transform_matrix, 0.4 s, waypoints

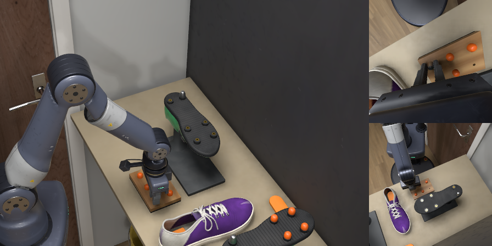R 428 99 34, 0 0 -100, -26 97 0, 19. Camera 377 -1030 1442, 8 71 -70, 100 -7 4
matrix: -0.966 -0.258 -0.002 0.428 -0.258 0.966 -0.002 0.099 0.002 -0.002 -1.000 0.034; gripper: 0.019

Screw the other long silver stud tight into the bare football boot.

matrix: -0.961 -0.277 -0.003 0.428 -0.277 0.961 -0.003 0.099 0.004 -0.002 -1.000 0.036; gripper: 0.000
